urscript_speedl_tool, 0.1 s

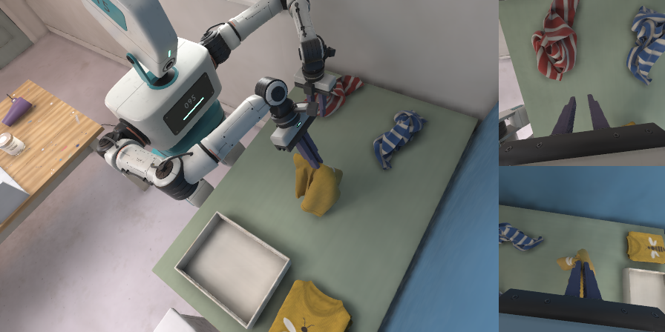R 43 742 424, 36 89 -27, -59 0 -80, 6. L 79 861 704, 7 100 -5, 80 -8 -59, 29. Base. Camera 1004, -17 85 50, 98 20 0

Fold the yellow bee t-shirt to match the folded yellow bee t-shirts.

speedl(in_tool([0.047, 0.028, -0.039, 0.00, 0.00, 0.00]), a=5) # right
rq_move(240) # right
speedl(in_tool([0.000, 0.000, 0.000, 0.00, 0.00, 0.00]), a=5) # left
rq_move(196) # left
set_base([0.000, 0.000, 0.00])
